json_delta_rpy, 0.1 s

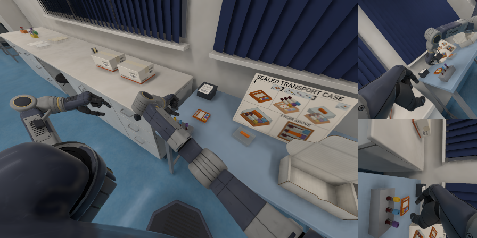R 524 195 151, 30 -60 -74, 89 45 0, 14, tips 15 26 124, 15 67 126, 6 43 74, -10 40 66, -22 39 59. L 363 491 206, 44 -45 -78, -54 56 -62, 23, tips 15 -20 124, 15 -73 125, 6 -43 74, -10 -41 66, -21 -39 60. Base. Head 20 48. Camera 106 31 596, 62 23 -75, 35 -94 0

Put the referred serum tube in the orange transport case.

{"right": {"position": {"x": -0.2, "y": 3.8, "z": -7.8}}}
